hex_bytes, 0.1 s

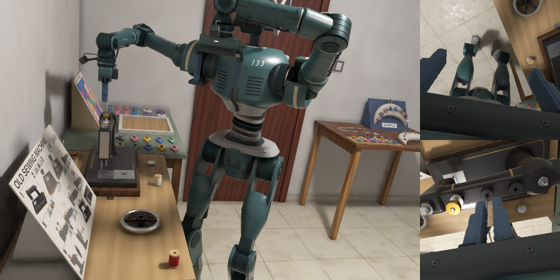R -364 327 1330, 0 100 0, -22 0 98, 9. L 35 155 1006, 0 100 0, -89 0 46, 110. Base. Camera 641, 4 32 95, 99 -13 0

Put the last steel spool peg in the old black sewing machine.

8AA88B891800800800E09800800800800800800000800800800
